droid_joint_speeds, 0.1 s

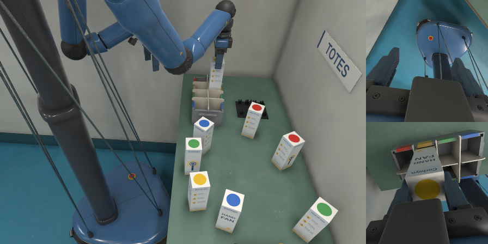R joints -28 30 79 0 -109 58, 542 32 242, 0 0 -100, -50 -87 1, 55. L joints 0 -21 132 0 -111 0, 295 215 199, 0 0 -100, 0 -100 0, 94. Torso joints 831. Base. Camera -41 -747 806, 34 63 -70, 89 -45 3

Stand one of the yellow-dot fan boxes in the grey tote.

[0.00, -0.06, -0.29, 0.00, 0.34, 0.00, 0.48, 0.00, 0.00, 0.00, 0.00, 0.00, 0.00, 0.00, 0.000, 0.000, 0.000, 0.00]
